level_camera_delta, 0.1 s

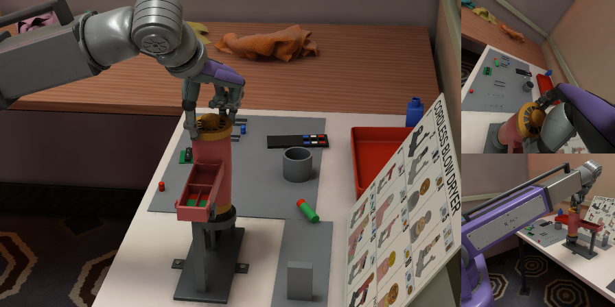R -50 559 1098, 0 100 -1, 66 1 75, 62, tips 15 8 123, 24 86 123, 5 84 123, -8 29 70, -16 30 60. Base. Camera 795, -2 49 87, 100 4 0

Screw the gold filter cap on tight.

R500500500501512500485t504545486i498472497m500476494r500499497l500500500 B500500500
